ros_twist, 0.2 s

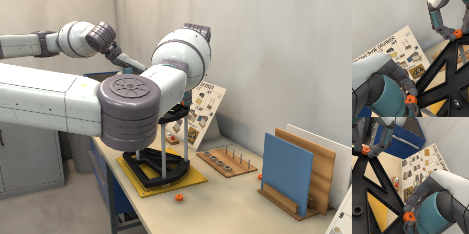R 808 -20 274, -1 -1 -100, 40 92 -1, 13, tips 19 42 152, 34 76 154, 8 74 154. L 677 158 274, 0 1 -100, -99 -14 0, 13, tips 22 -41 152, 34 -74 154, 8 -75 154. Base. Camera 330 -981 547, 40 87 -30, 91 -42 -1

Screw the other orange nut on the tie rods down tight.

right_twist: {linear: {x: -0.003, y: 0.001, z: 0.000}, angular: {x: 0.00, y: 0.01, z: -1.55}}
right_gripper: {position: 0.000}
right_thumb: {thumb_x: 0.000, thumb_y: 0.000, thumb_z: 0.000}
right_index: {index_x: 0.000, index_y: 0.000, index_z: 0.000}
right_middle: {middle_x: 0.000, middle_y: 0.000, middle_z: 0.000}
left_twist: {linear: {x: -0.002, y: 0.003, z: 0.001}, angular: {x: 0.01, y: 0.00, z: -1.54}}
left_gripper: {position: 0.000}
left_thumb: {thumb_x: 0.000, thumb_y: 0.000, thumb_z: 0.000}
left_index: {index_x: 0.000, index_y: 0.000, index_z: 0.000}
left_middle: {middle_x: 0.000, middle_y: 0.000, middle_z: 0.000}
cmd_vel: {linear: {x: 0.000, y: 0.000}, angular: {z: 0.00}}
